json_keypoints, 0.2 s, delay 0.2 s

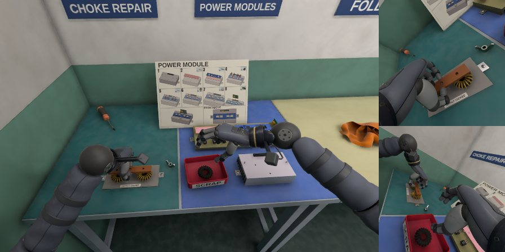R 517 -25 950, 1 55 -84, 34 79 52, 61, tips 16 9 124, 24 85 126, 7 84 126, -10 40 66, -21 39 59. L 487 245 854, 0 0 -100, -99 -14 0, 10, tips 18 -29 106, 18 -64 108, 6 -45 63, -10 -43 56, -22 -42 51. Base. Camera 134 7 1386, 75 6 -65, 8 -100 0
{"right": {"points": [516.7, -90.7, 1050.5, 503.7, -56.9, 929.2, 531.1, 6.6, 970.8], "thumb": [15.6, 8.8, 124.4], "index": [23.6, 84.5, 125.6], "middle": [6.6, 84.3, 125.6], "ring": [-9.8, 39.9, 65.7], "little": [-21.1, 39.0, 59.5]}, "left": {"points": [488.0, 244.8, 974.3, 472.5, 242.9, 854.4, 502.5, 247.1, 854.3], "thumb": [17.7, -28.9, 106.4], "index": [18.1, -63.7, 108.1], "middle": [6.1, -44.6, 63.0], "ring": [-10.4, -42.6, 55.8], "little": [-22.0, -41.7, 51.0]}, "base": [0.0, 0.0, 0.000]}

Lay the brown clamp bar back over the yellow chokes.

{"right": {"points": [516.7, -90.7, 1050.5, 503.8, -56.8, 929.3, 531.1, 6.5, 970.7], "thumb": [15.5, 8.6, 124.4], "middle": [6.6, 85.0, 125.7], "ring": [-9.8, 39.9, 65.8], "little": [-20.9, 39.1, 59.0]}, "left": {"points": [487.1, 244.8, 962.0, 476.8, 243.7, 842.1, 496.6, 246.4, 842.0], "thumb": [17.4, -32.3, 104.0], "index": [19.1, -56.8, 105.2], "middle": [6.1, -44.7, 63.0], "ring": [-10.6, -42.8, 55.5], "little": [-21.6, -41.7, 51.0]}, "base": [0.2, 0.0, 0.000]}
